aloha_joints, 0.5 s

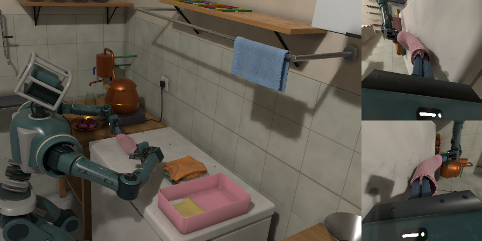R joints 75 55 -81 101 -39 49 -169, 459 -81 32, -1 92 -40, -16 39 91, 3. L joints 63 59 -66 100 -43 57 -169, 461 126 30, 1 -92 -38, 14 38 -91, 3. Torso joints 249. Base. Camera -279 -1579 927, 51 77 -39, 85 -52 8
[1.100, 1.031, -1.153, 1.742, -0.744, 0.989, -2.943, 0.03, 1.310, 0.961, -1.414, 1.766, -0.687, 0.854, -2.947, 0.03, 0.249, 0.000, 0.000, 0.000]

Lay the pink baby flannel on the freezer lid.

[1.100, 1.031, -1.153, 1.742, -0.744, 0.989, -2.946, 0.03, 1.310, 0.961, -1.414, 1.766, -0.687, 0.854, -2.947, 0.08, 0.249, 0.000, 0.000, 0.000]
